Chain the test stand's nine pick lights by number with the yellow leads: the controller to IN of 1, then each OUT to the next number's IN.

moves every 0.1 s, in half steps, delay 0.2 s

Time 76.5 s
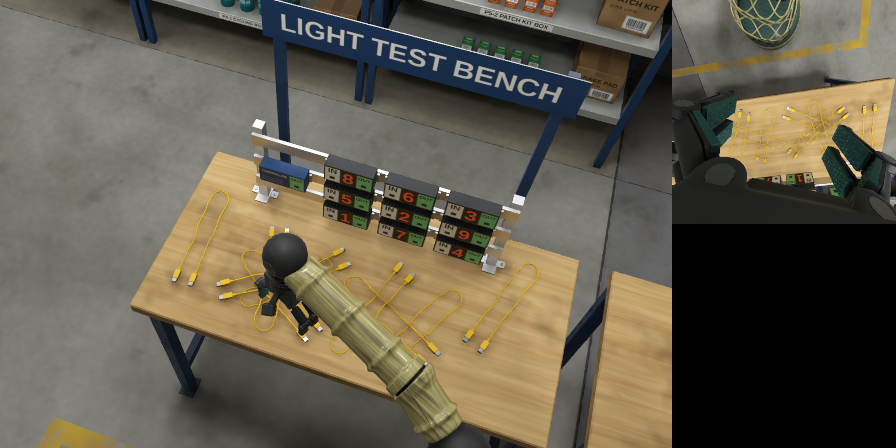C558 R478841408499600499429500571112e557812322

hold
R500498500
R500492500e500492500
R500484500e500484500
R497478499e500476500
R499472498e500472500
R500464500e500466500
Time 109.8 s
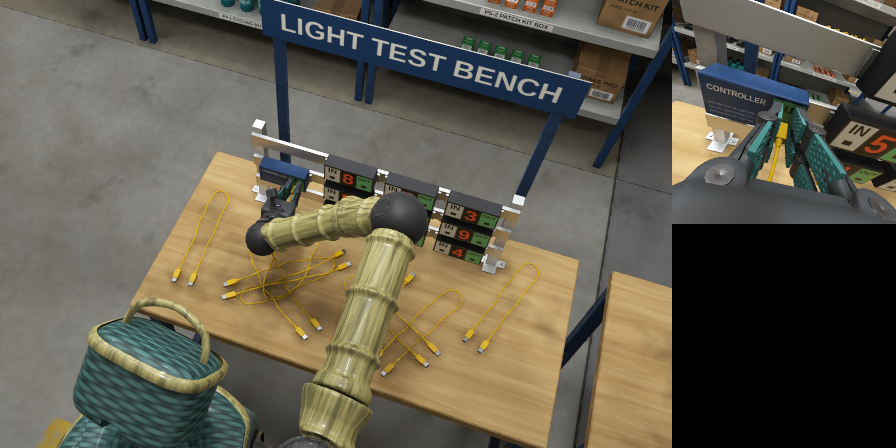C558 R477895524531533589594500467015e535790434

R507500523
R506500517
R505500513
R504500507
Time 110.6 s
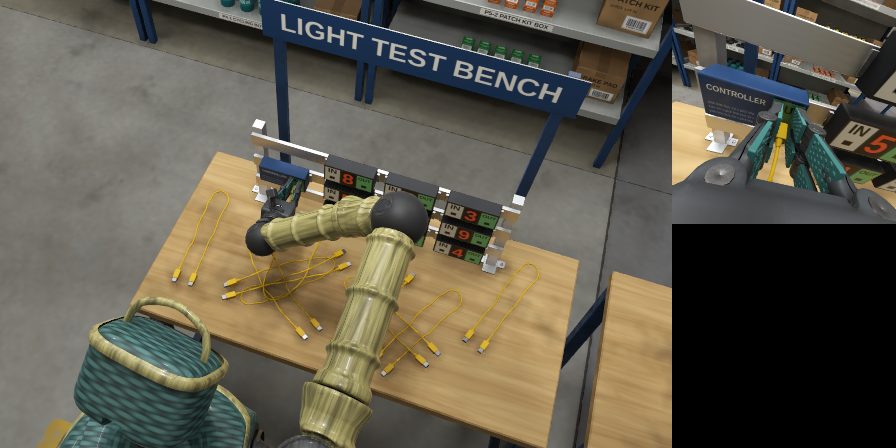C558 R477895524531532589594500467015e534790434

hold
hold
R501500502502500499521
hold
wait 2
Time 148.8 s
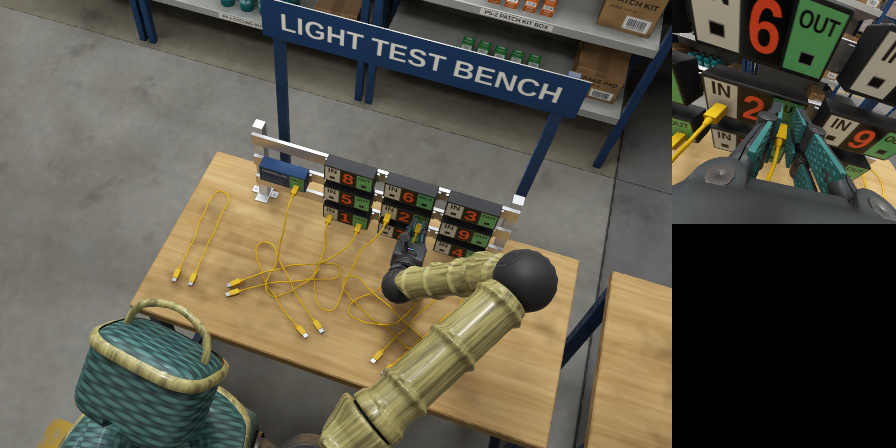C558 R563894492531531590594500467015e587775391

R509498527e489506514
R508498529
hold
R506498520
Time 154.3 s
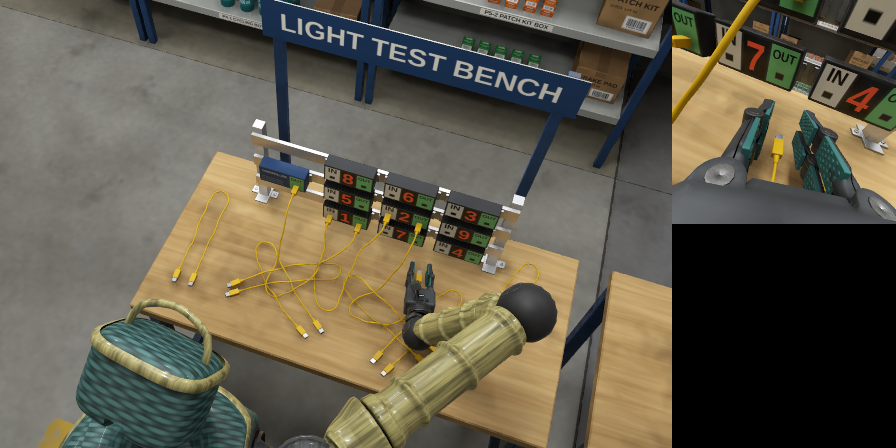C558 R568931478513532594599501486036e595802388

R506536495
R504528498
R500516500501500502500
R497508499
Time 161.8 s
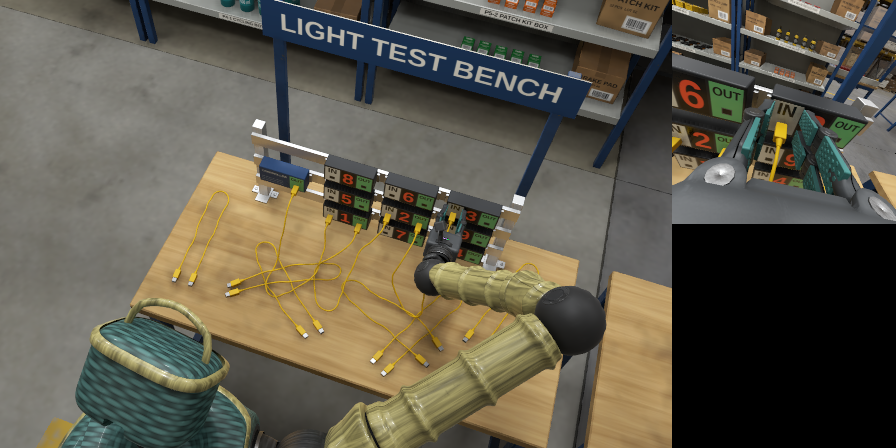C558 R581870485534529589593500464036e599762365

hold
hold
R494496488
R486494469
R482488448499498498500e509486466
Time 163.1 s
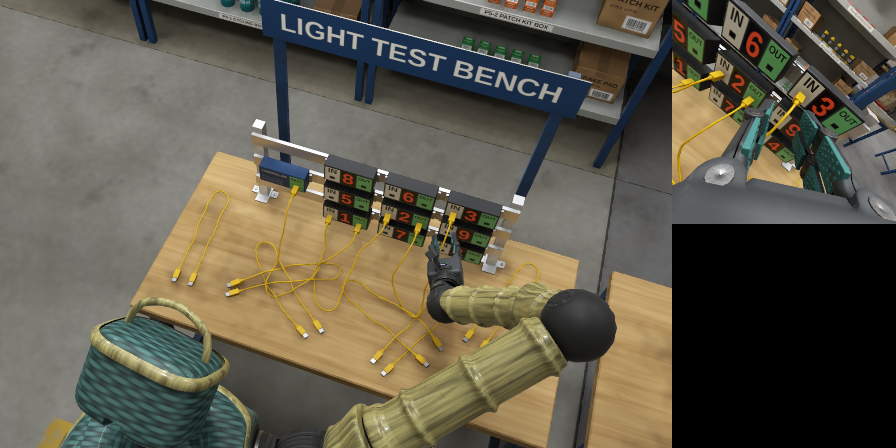C558 R576877466510545589591460509036e594746359

R499544471471440452500e473476525
R498544474472438454500e483488515
R500544473473436456500e501502502
R501534477477448465500e512512489
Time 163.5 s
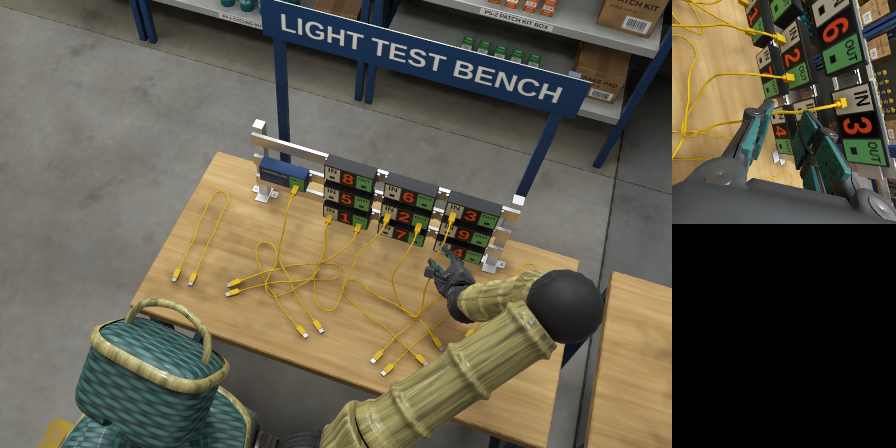C558 R576886460492564576557440556036e588741364

R502520486487468480500e518514482
R498510492492480488500e520516478
R497508495494484492500
R497508495495486491500
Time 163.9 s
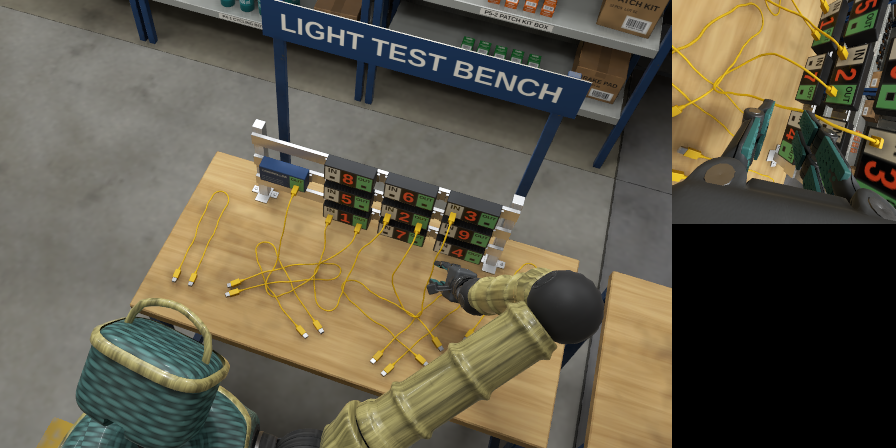C558 R577893456484576563522441577036e590743362

R501508493495486491500e511512487
R499508494494484489500e473482534
R496510493494484492500e438460577
R493510495492484493500e432462582
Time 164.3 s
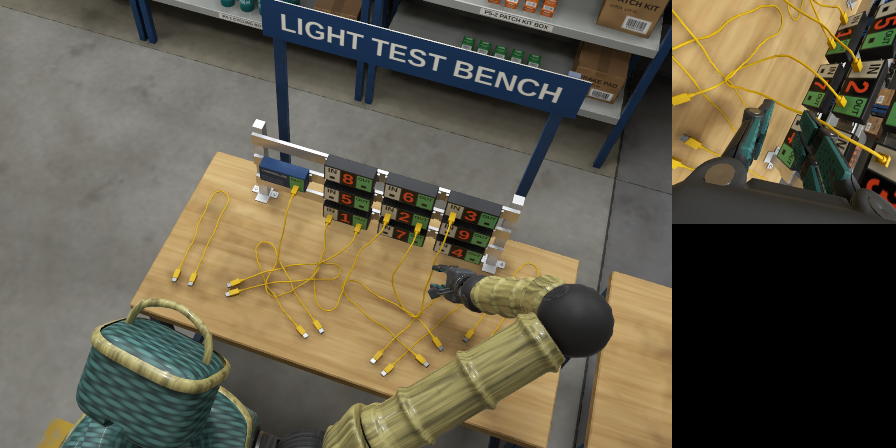C558 R577895454482580557507443582036e592745361

R492516488489474488500e424470589
R495522482487462480500
R501528479484456477500
R502536479481448476500e392498614
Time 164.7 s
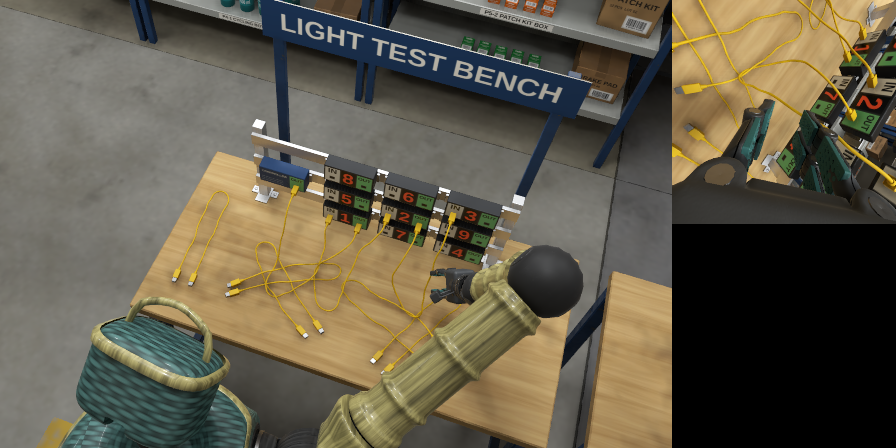C558 R577898452480585548487449585036e576738380

R501540477477438473500e386514615
R500542470475430473500e383528612
R500540469471428474500e384540607
R502542470470428477500
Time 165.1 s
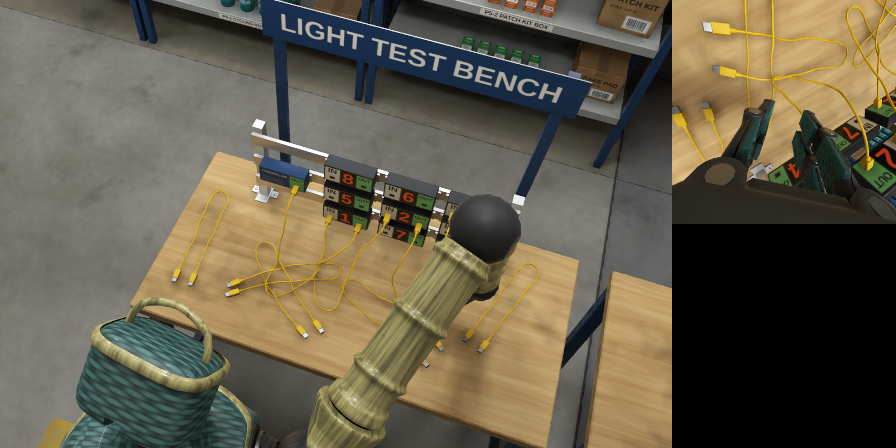C558 R578906447481595526443468576036e552740404

R505544470469426480500
R502544470467426483500e393566580
R502542470466428486500
R505540470467430488500e386588570
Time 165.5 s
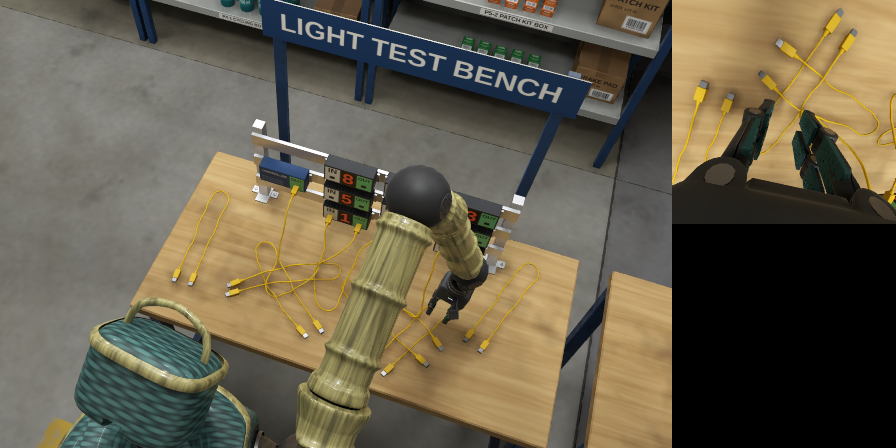C558 R578915440491599495407493536036e529753424

R505538470466436491500e367604569
R501534477467444492500e369610556
R502528481470452495500e390600539
R502522483476462497500
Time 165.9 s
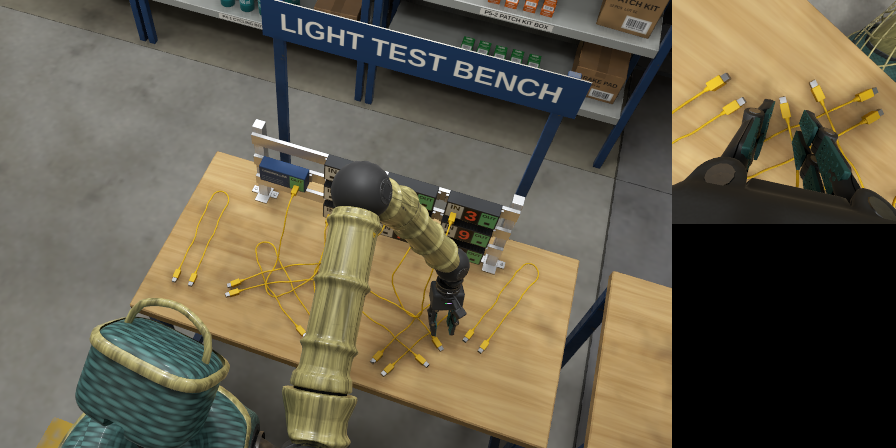C558 R579924434508594468401504486036e503774438

R503518485483472498500
R503512492487482497500
R500506496492488497500e471532506
R500504496495494498500
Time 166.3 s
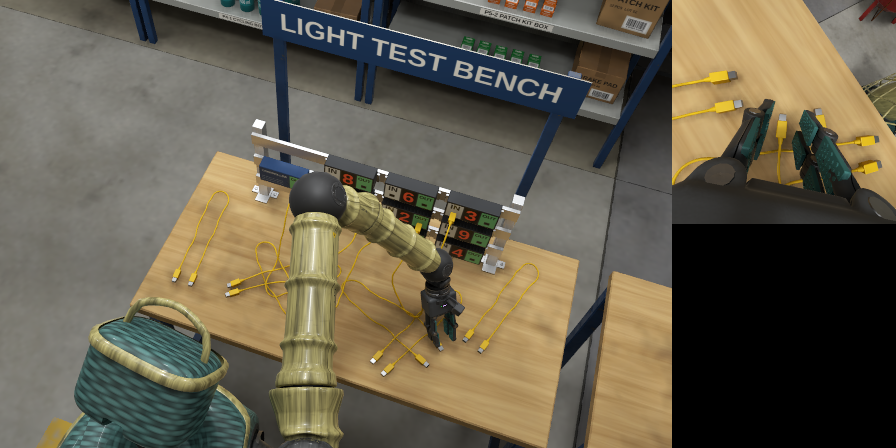C558 R579928431519588457408501462036e493785441

R499502498497496499500e479516502
R501500497e483516502
hold
hold
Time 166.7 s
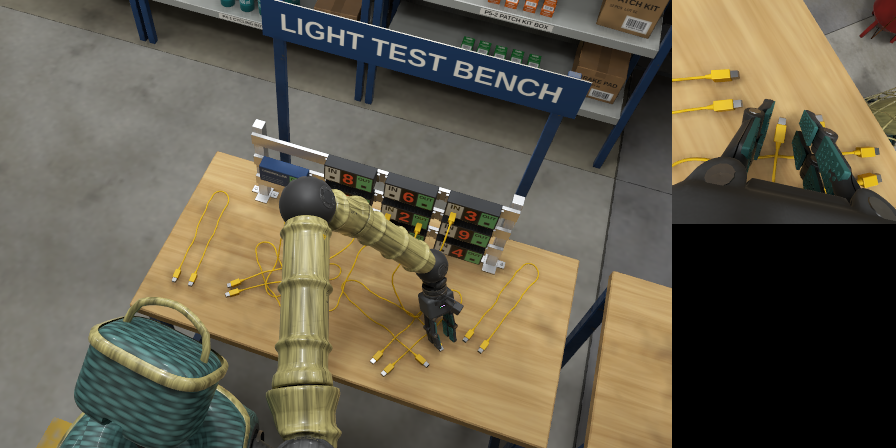C558 R579929431523586455411500455036e487791442

R498502501500498500489
R497514499500492500500
R495526498500486500500
R496526500500490500500
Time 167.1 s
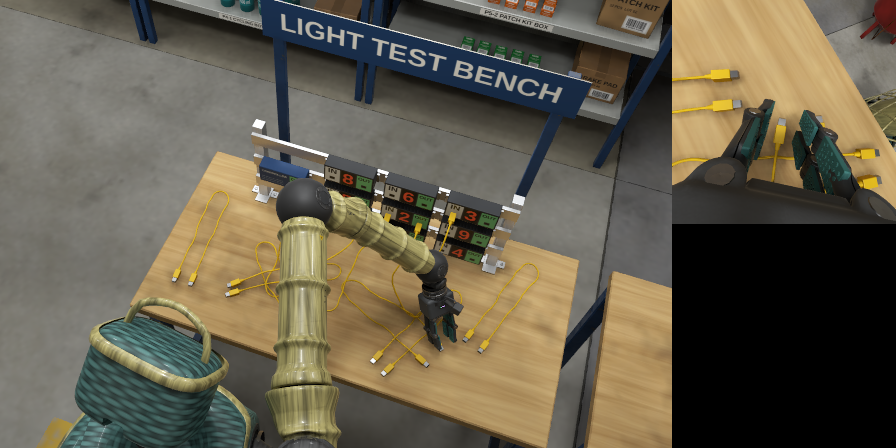C558 R580930431523586455411500454026e486792442

R498518501
R499512498
R499506498
hold
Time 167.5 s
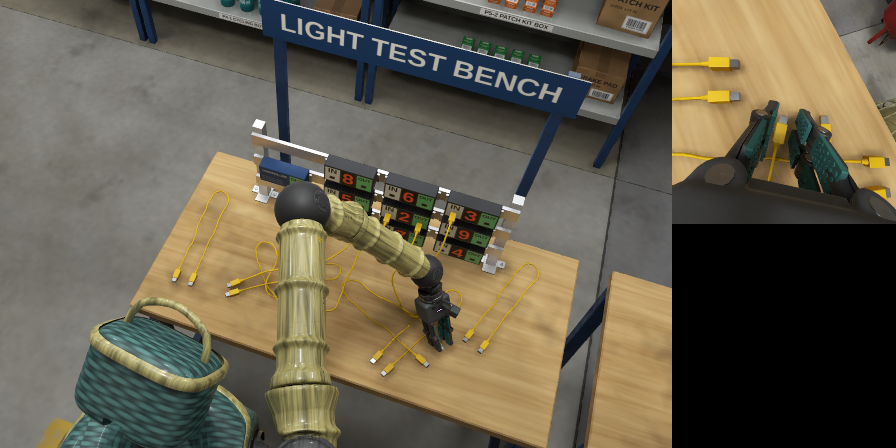C558 R579935431526586456414500449025e486795442

hold
R500500500
hold
hold
hold
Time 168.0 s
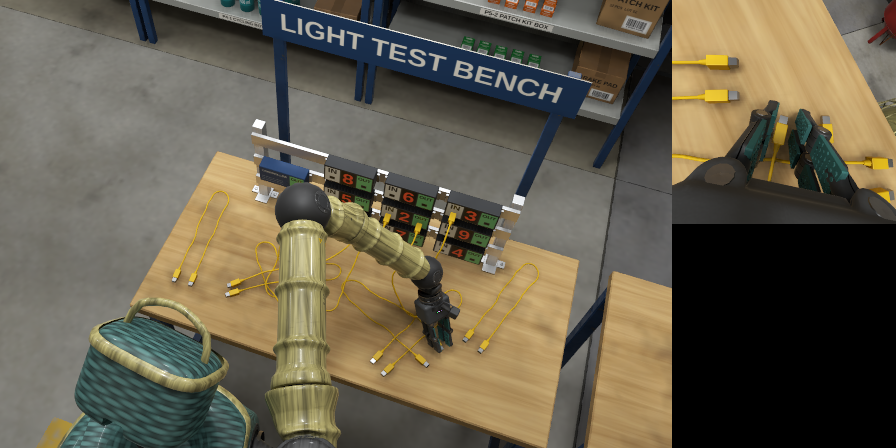C558 R579936431526586456414500449025e486796442

R499498503
R498500505
hold
hold
hold
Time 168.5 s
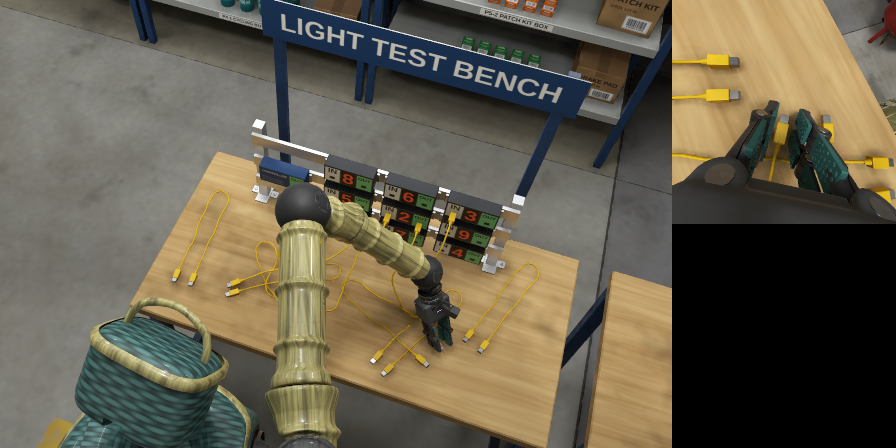C558 R579936431526586456414500449025e485796443

R498500501
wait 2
R500498500
hold
R500498500500500500490
hold
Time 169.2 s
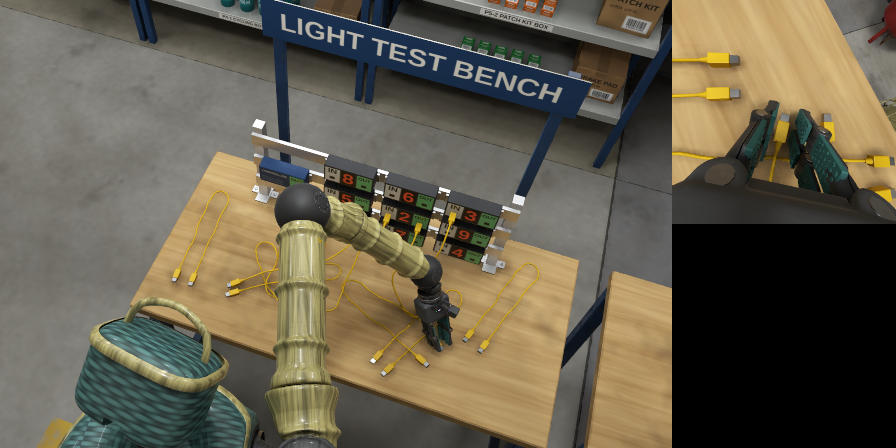C558 R579936431526586456414500449025e485796443

hold
hold
R499500498500500500497
hold
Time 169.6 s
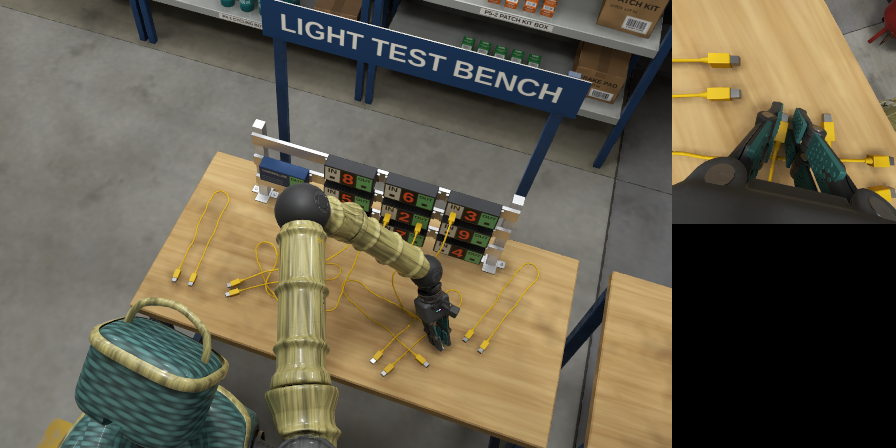C558 R579936432526586456414500449016e485796443

R500500500500500500496
R500500500502500499509
hold
hold
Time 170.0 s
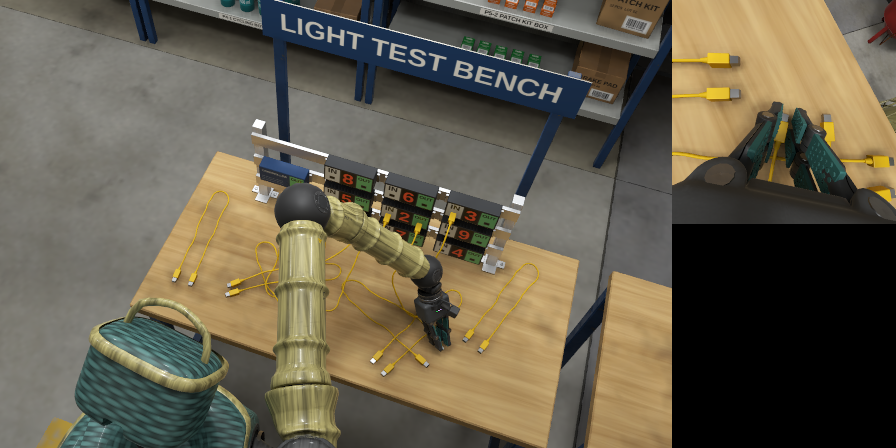C558 R579936431526586456414500449016e485796443

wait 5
R500502500
hold
hold
R500500500
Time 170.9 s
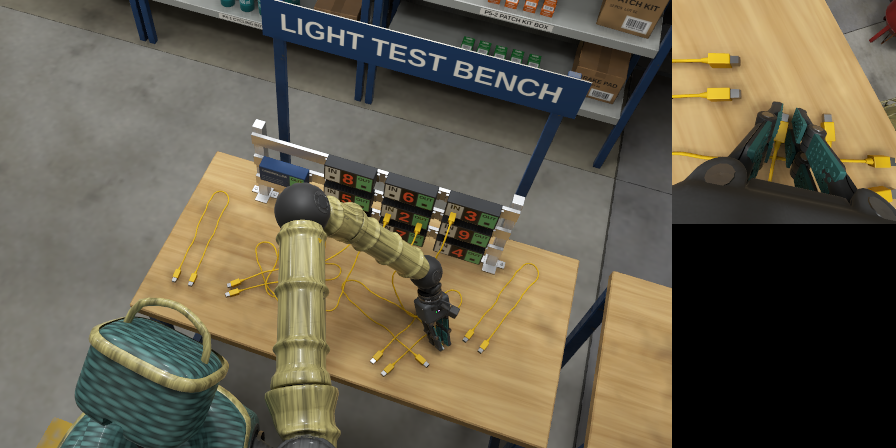C558 R579936432526586457414500449016e485796443

R500494500e506490499
R500472500
R499446498501504502500
R495442491505526509500
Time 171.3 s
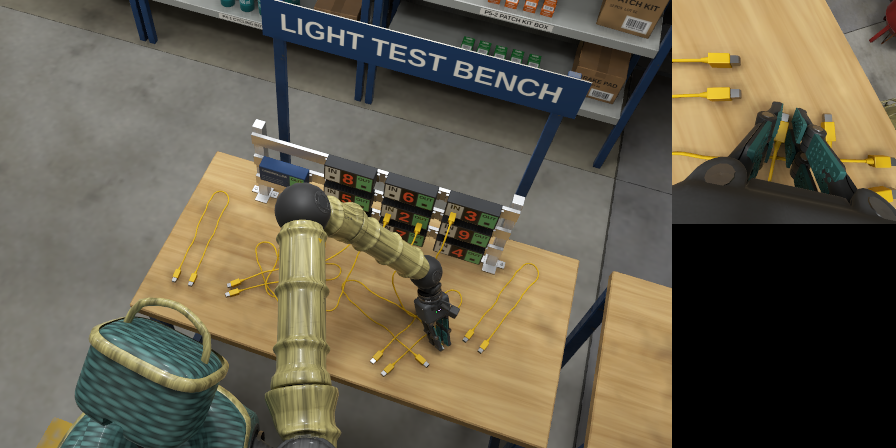C558 R579935432526586457414501449016e486793442

R493452486509550518500e579434488
R495466482511566526500e614432481
R495474482512576528500e627442475
R494476483512578528500e630450469
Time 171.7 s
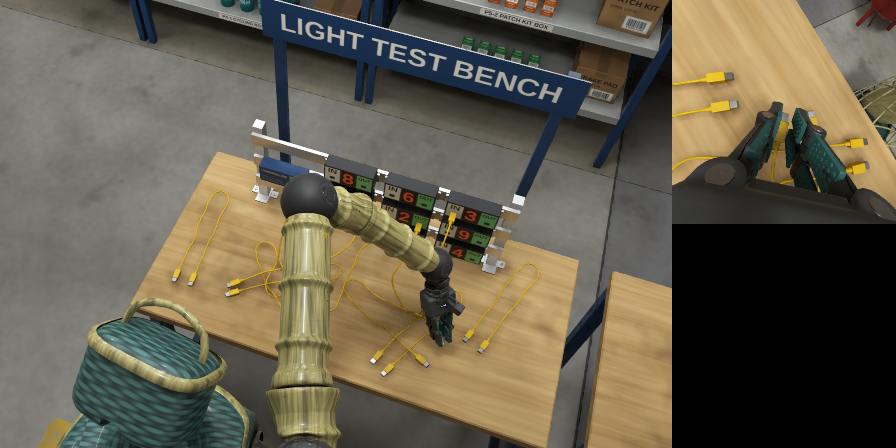C558 R578923429508590457404495472016e499780440

R492476484512578528500e629456463
R493478486510578528500e626462455
R495480487510580528500e623468450
R498484488508580529500e620472445
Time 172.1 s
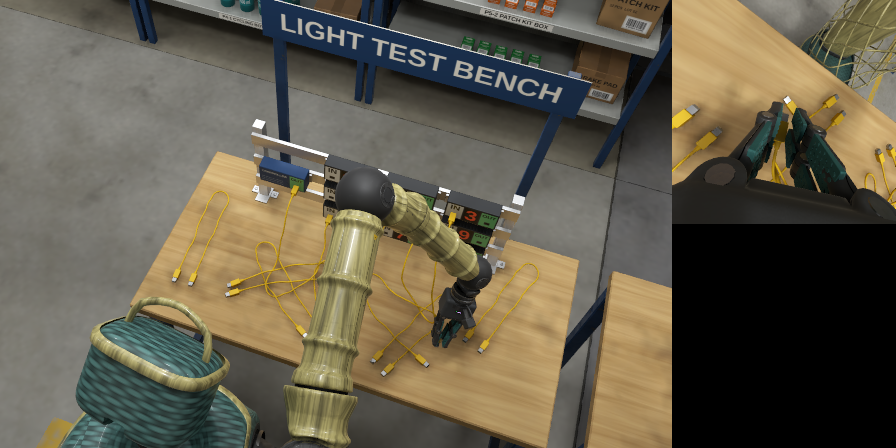C558 R577919426468591473407476528016e525770432

R499486489508578529500e619478439
R498488492507578530500e613484435
R499488494505578531500e610486430
R500492496505578531500
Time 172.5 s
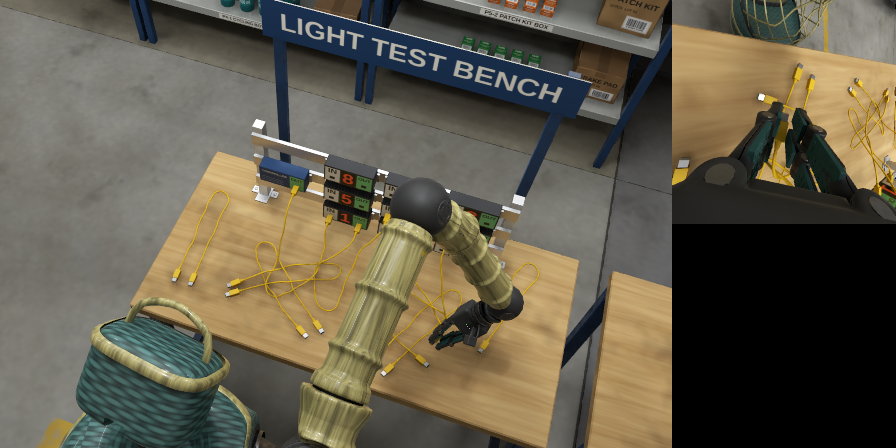C558 R576915423443582506445456571016e550765419

R503498496506578533500
R504502500506578533500
R505504502506576533500e596512416
R507506501505576536500
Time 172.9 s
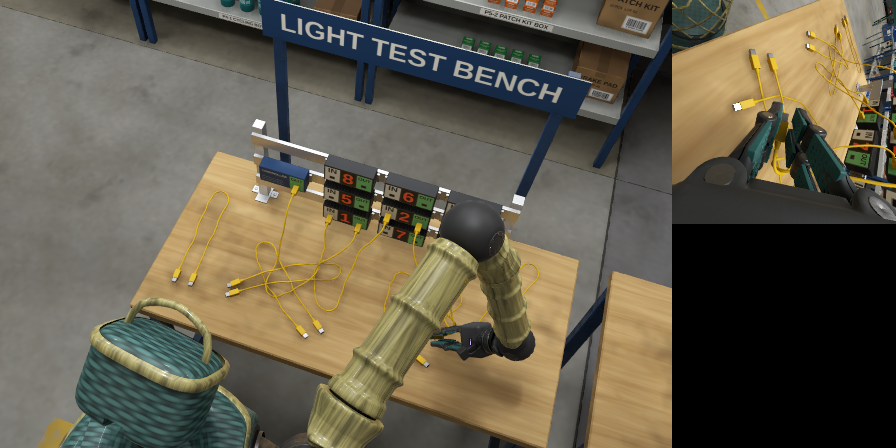C558 R576915422439568540496447585016e566764408

R508510503506576537500
R509514504508576537500
R512516505508576537500
R512520505507576539500
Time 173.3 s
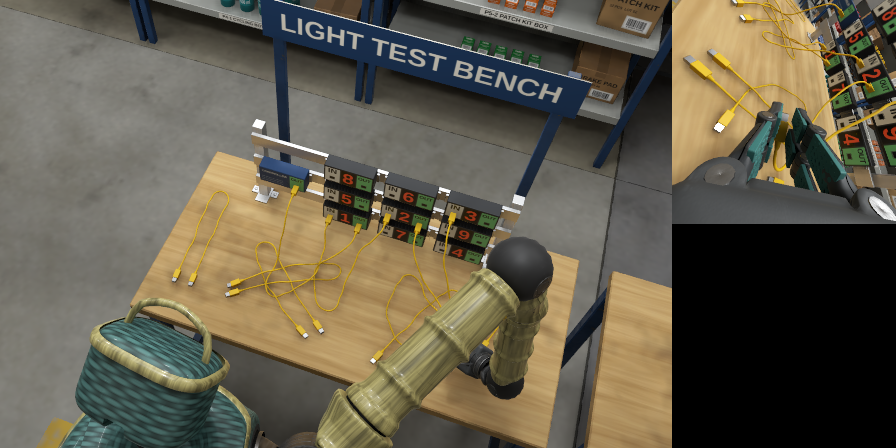C558 R578917423460550577562453563016e590770386

R513522507507574539500
R514526506509572538500
R513532507509570538500e548584432
R512540505509566536500e537590449
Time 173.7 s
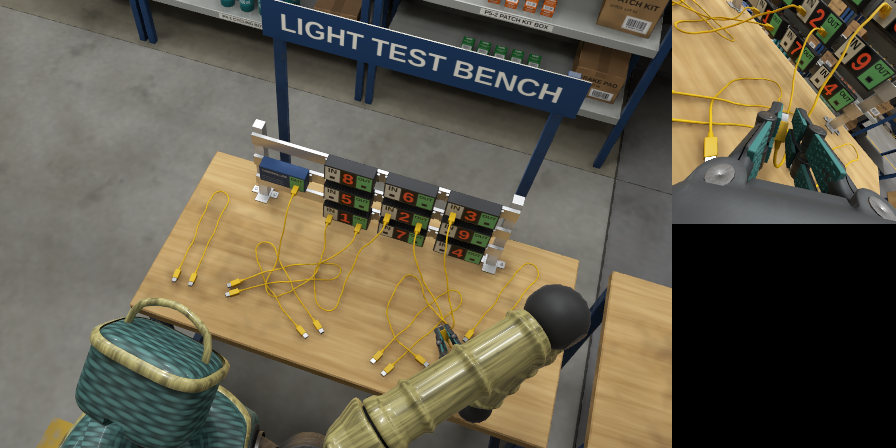C558 R581921425496538592595473515016e604783368

R513546507509556531500e523590470
R516548519510536520500
R517546532512516505500
R514536536507506501500
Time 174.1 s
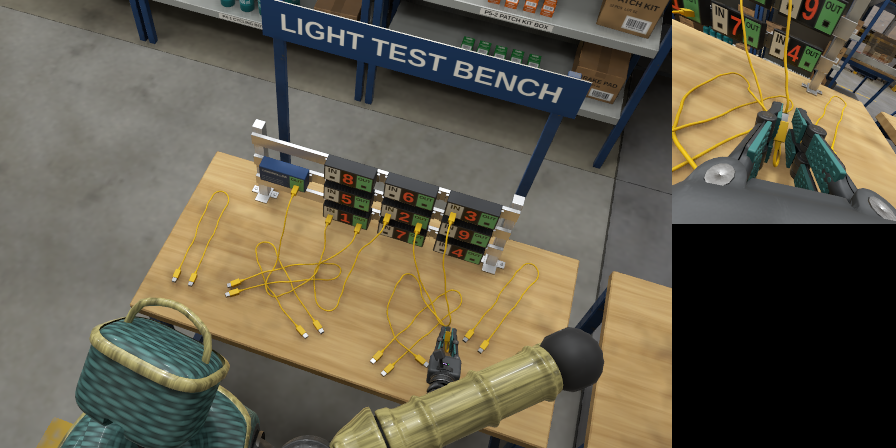C558 R583931427529534590595498470016e609801362

R511526530
R506514520
R501508511
R500506504
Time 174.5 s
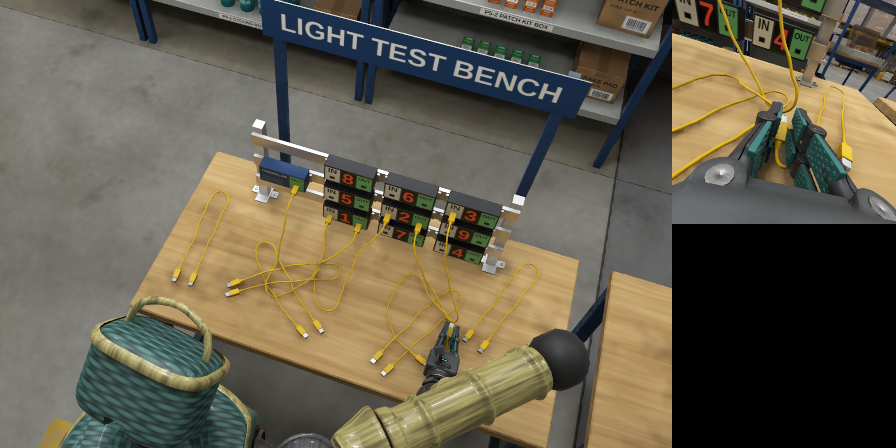C558 R586938434533530590594501466016e607808367

R501506502
hold
hold
hold
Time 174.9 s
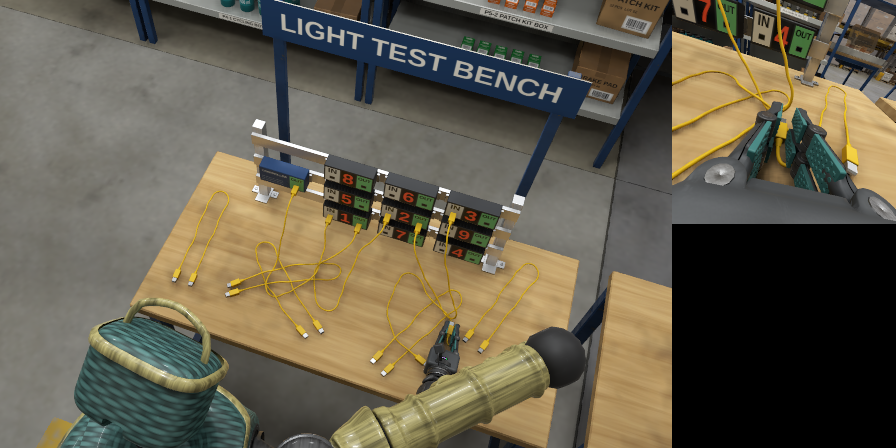C558 R587939435533530590594500466016e607809368

R500504500500500500490
hold
hold
hold
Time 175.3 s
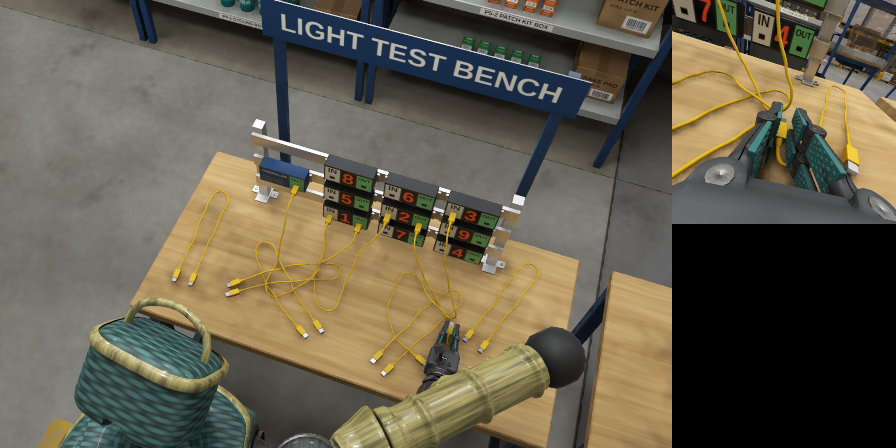C558 R587939435533529590594501466015e607809368

R498502501
hold
R498486501
R495460503
R476438506e508454480
R447428511e500454496
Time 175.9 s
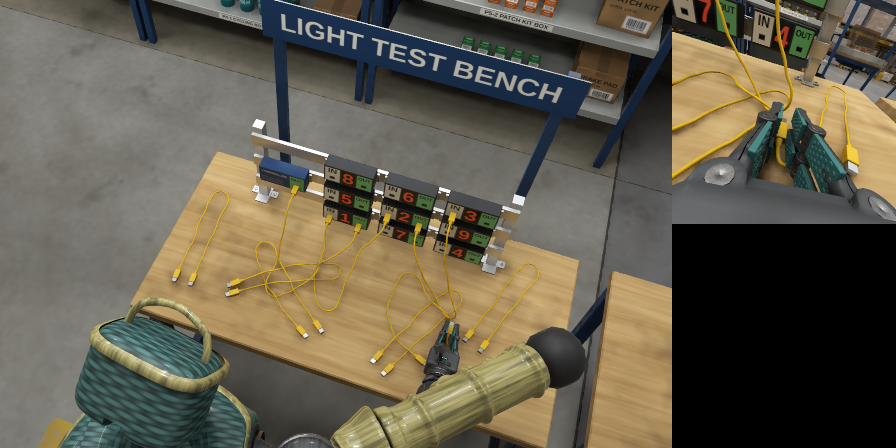C558 R587937436533530590594501466015e608806365

R424432523e492462515
R411442537e480478540
R435460563e473486552
R488482590501500502500e475486547
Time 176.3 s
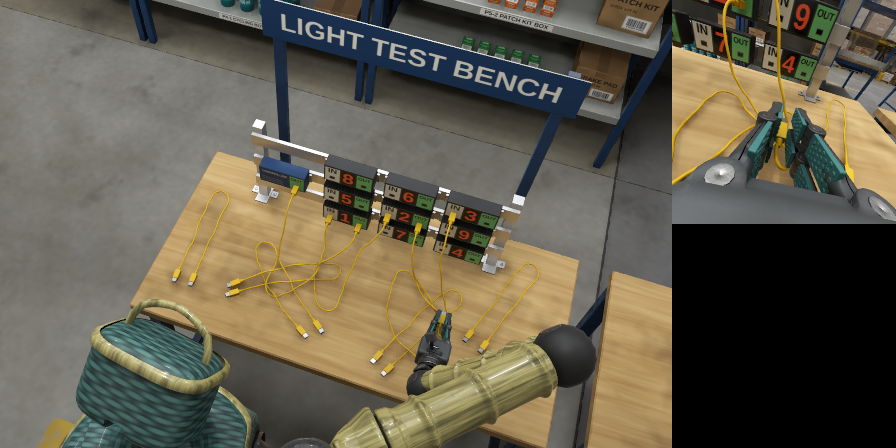C558 R574922439533530590594501466015e606797369

R525494604e477488539
R534498602e478490536
R533498591e479494533
R529498577e482494530
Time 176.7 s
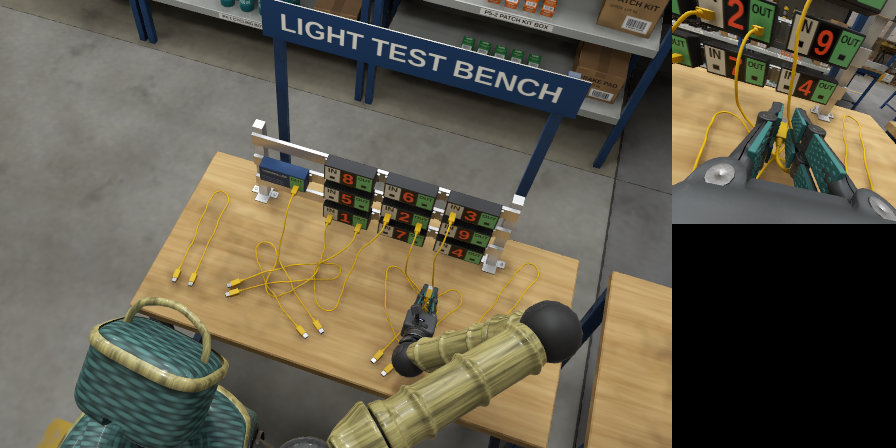C558 R572919459533530590594501465015e601795378

R522498561
R518498547
R512500532
R507498521
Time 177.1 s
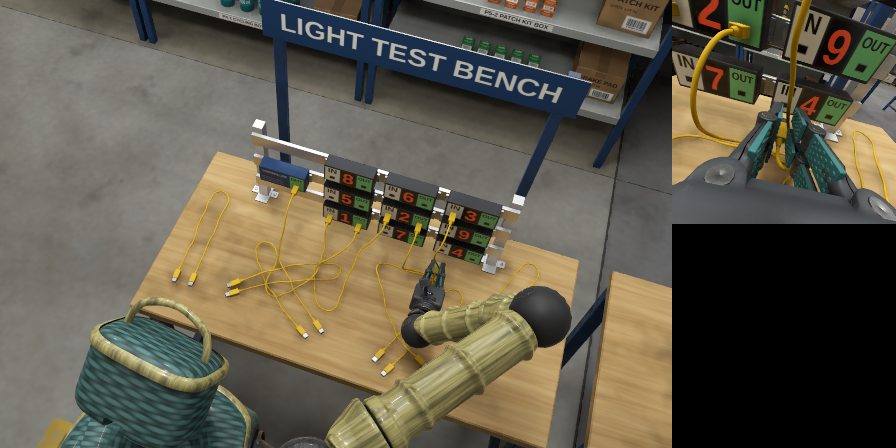C558 R578918475533530590594502465015e598794383

R504498512
R500498504
R498500501
hold
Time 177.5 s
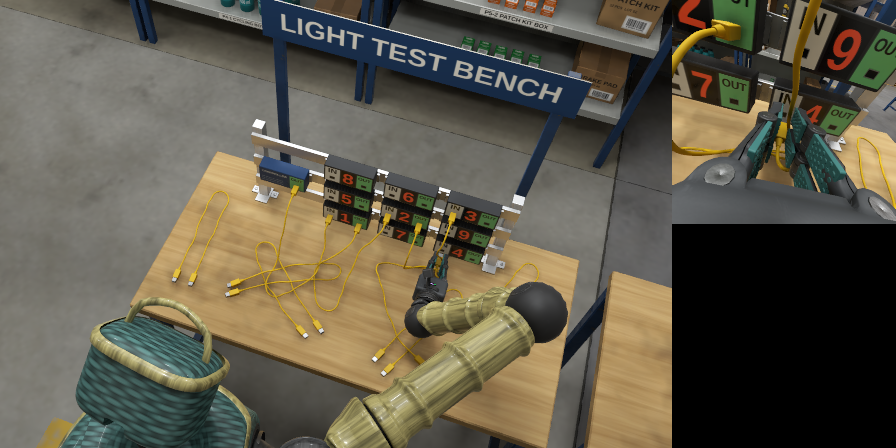C558 R580918480533530590594502465015e597794384

R500500500
hold
hold
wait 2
R498498501
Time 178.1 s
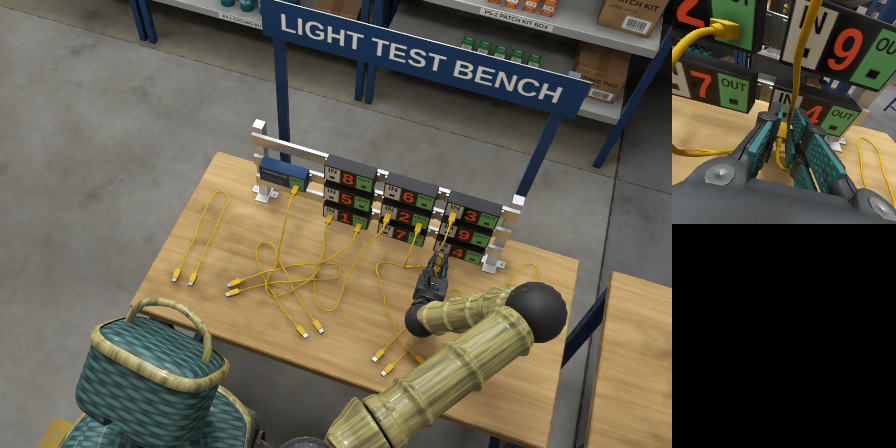C558 R580919480532530590594502465015e597795384

R500498504
R500498509497500499500
R501498511
R501496511
R503498510
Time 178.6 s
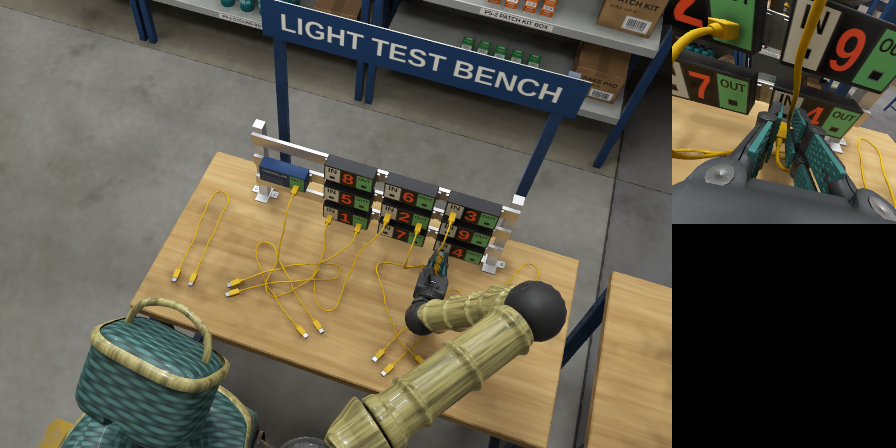C558 R580918481533531589594501465015e596794385

R503498510
R503500510
R503500510
R505500513500500500500
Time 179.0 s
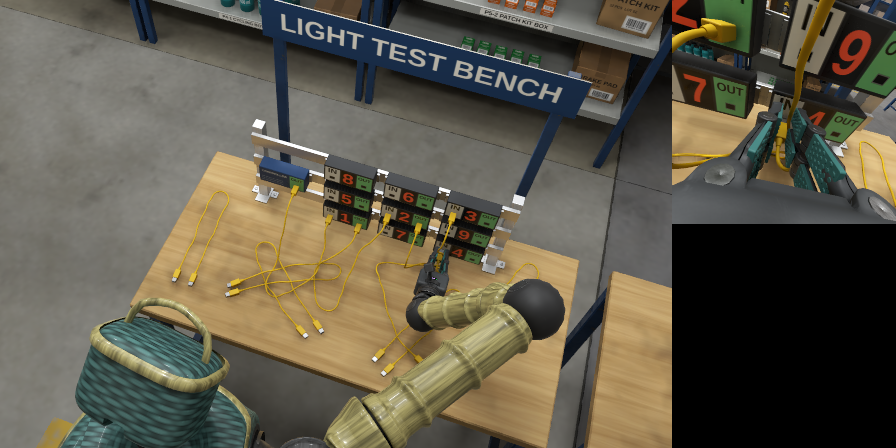C558 R581918483532531589594501466015e596794386

R506500515
R506500515
R500500500
hold
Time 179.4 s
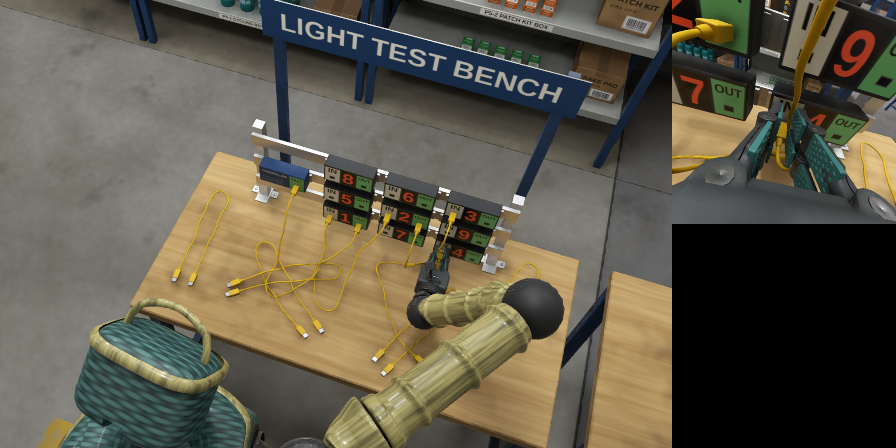C558 R581918484532532589594501466015e595794386

hold
hold
hold
hold
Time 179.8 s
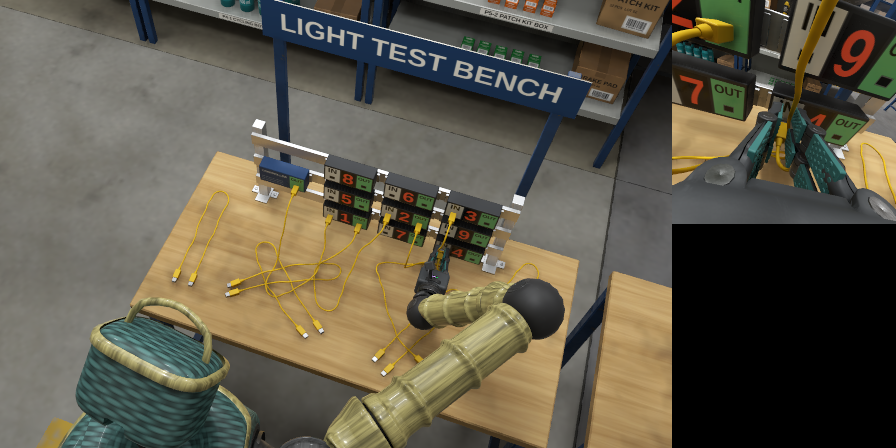C558 R581918484532531589594501466015e596794386

R499500503
R501500506
R503500510
R505500513
R506500517
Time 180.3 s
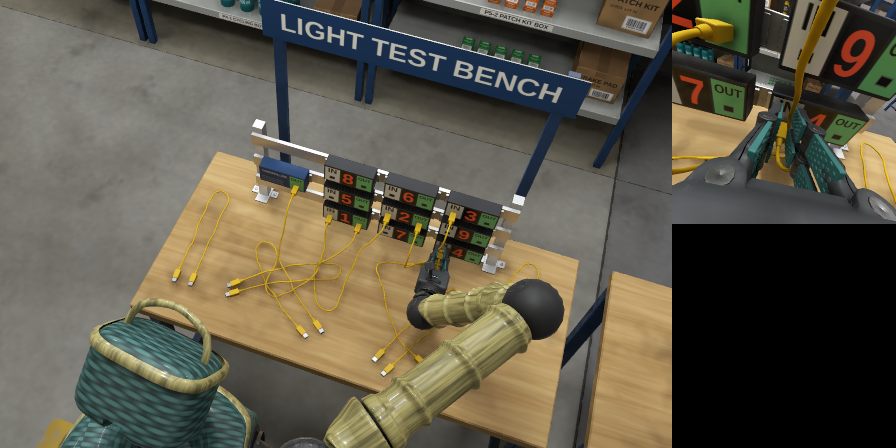C558 R581918484532531589594501466015e596794386

R508500520
R508500525
R508500525
R507500523
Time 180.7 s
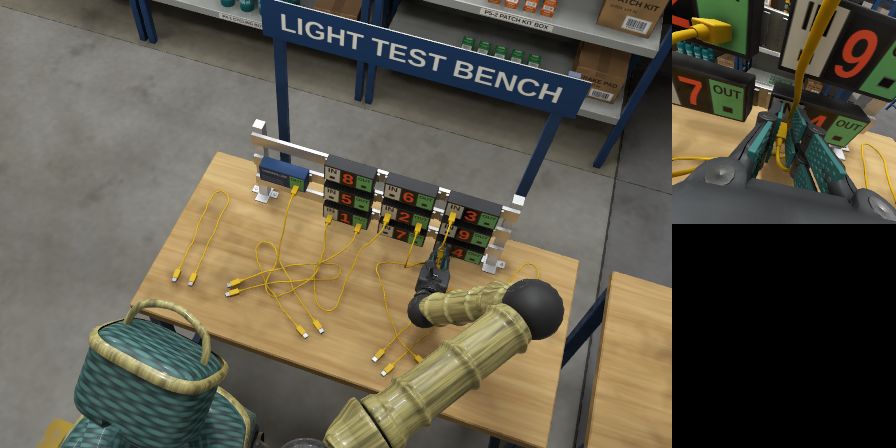C558 R582918486532532589594501466015e595794386

R509500527
hold
R509500522
R506500517
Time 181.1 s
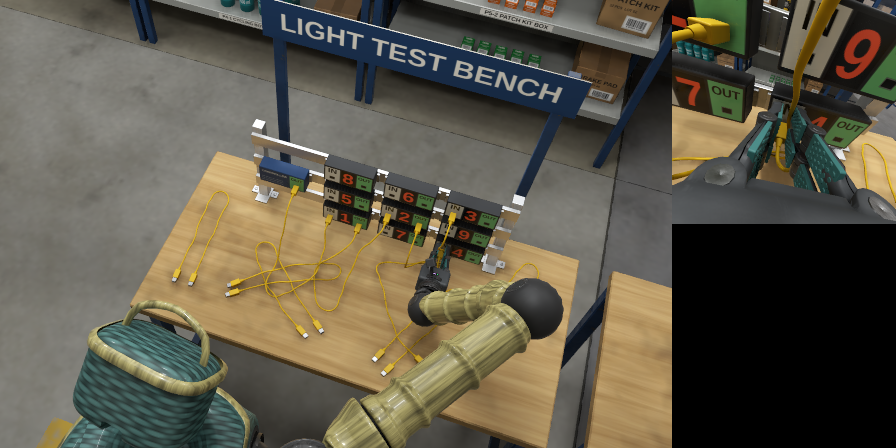C558 R582918486532533589594501466015e595794387

R505500513
R503500510
R500500504
R499500503
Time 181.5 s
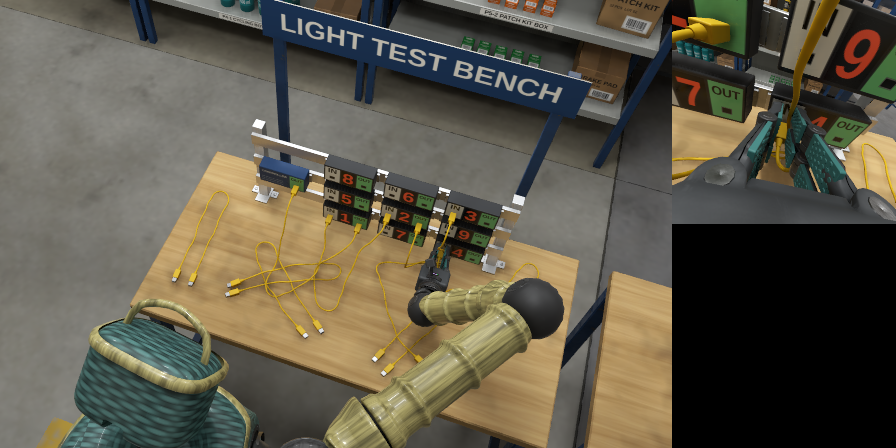C558 R582918486532533589594501466015e595794386

hold
hold
R498498501500500500500
hold
hold
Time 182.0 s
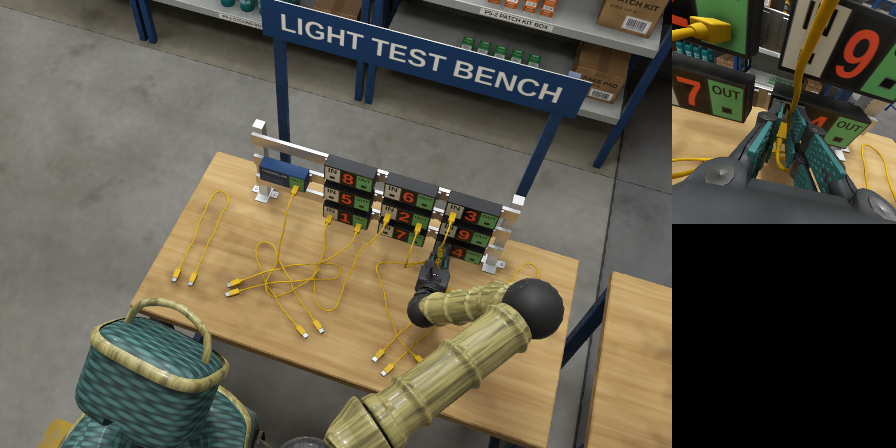C558 R582918486532532589594501466015e596794386

hold
R500498500500500500521
hold
R500500500
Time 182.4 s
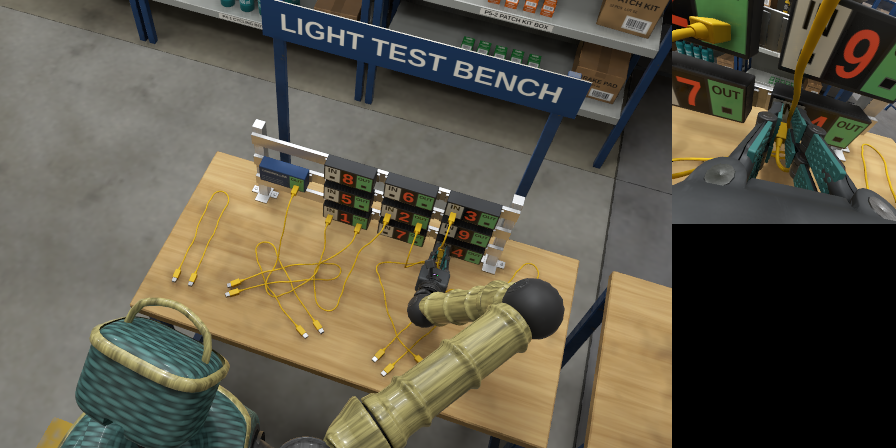C558 R582918486532532589594501466016e596794386

R500500500502500499500
hold
hold
R495498491
